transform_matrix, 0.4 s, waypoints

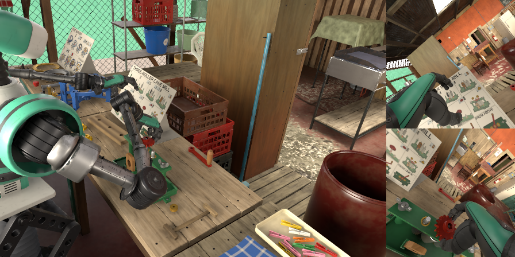R 461 -101 190, 0 0 -100, 97 -23 0, 53, tips 16 11 124, 23 79 125, 6 79 126, -10 43 56, -22 42 51. L 600 172 252, 60 -16 -78, -76 19 -62, 66, tips 15 -7 125, 23 -87 126, 6 -87 125, -10 -40 66, -22 -39 60. Base. Camera -241 -866 840, 69 53 -49, 65 -76 8
right matrix: 0.226 0.974 -0.004 0.461 0.974 -0.226 -0.001 -0.101 -0.002 -0.004 -1.000 0.190; gripper: 0.053; thumb: 0.016 0.011 0.124; index: 0.023 0.079 0.125; middle: 0.006 0.079 0.126; ring: -0.010 0.043 0.056; little: -0.022 0.042 0.051
left matrix: -0.249 -0.760 0.601 0.600 -0.968 0.191 -0.161 0.172 0.007 -0.622 -0.783 0.252; gripper: 0.066; thumb: 0.015 -0.007 0.125; index: 0.023 -0.087 0.126; middle: 0.006 -0.087 0.125; ring: -0.010 -0.040 0.066; little: -0.022 -0.039 0.060
base: 0.000 0.000 0.000

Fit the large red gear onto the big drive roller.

right matrix: 0.226 0.974 -0.003 0.460 0.974 -0.226 -0.001 -0.102 -0.002 -0.003 -1.000 0.166; gripper: 0.038; thumb: 0.016 0.029 0.122; index: 0.023 0.069 0.124; middle: 0.006 0.070 0.123; little: -0.021 0.041 0.052
left matrix: -0.249 -0.759 0.601 0.600 -0.968 0.191 -0.160 0.172 0.007 -0.622 -0.783 0.253; index: 0.023 -0.088 0.126; middle: 0.006 -0.088 0.126; little: -0.021 -0.039 0.060
